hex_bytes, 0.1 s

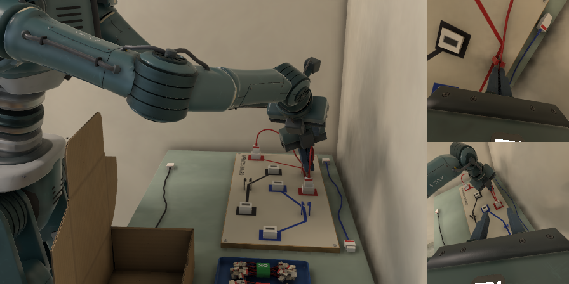R 193 333 1114, 29 61 74, 93 0 -37, 39. L 251 514 1365, 24 96 14, 96 -25 14, 3. Base. Camera 1335, 0 31 95, 100 0 0

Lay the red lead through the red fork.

800800800800800800A498008087FE8018107F5FF2800800800
